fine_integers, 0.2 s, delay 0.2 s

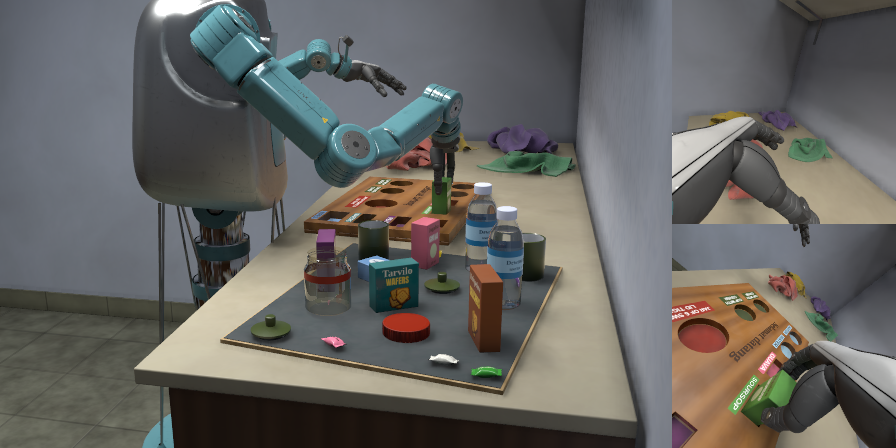R 497 -11 85, -1 0 -100, 36 93 -1, 43, tips 16 17 124, 24 75 126, 6 75 125. L 429 430 246, 71 -41 -57, -50 -86 0, 96, tips 15 12 123, 21 -106 124, 4 -106 125. Base. Camera 231 -1663 484, 2 96 -28, 100 -2 -2
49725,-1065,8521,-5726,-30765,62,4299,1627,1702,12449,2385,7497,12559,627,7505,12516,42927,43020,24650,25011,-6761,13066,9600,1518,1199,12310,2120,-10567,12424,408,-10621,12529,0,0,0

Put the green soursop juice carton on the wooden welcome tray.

49725,-1069,7932,-5722,-30768,58,2794,1615,2255,12406,2355,7247,12498,632,7307,12465,42908,43035,24664,25010,-6761,13069,9600,1518,1199,12310,2120,-10567,12424,408,-10621,12529,0,-1,0
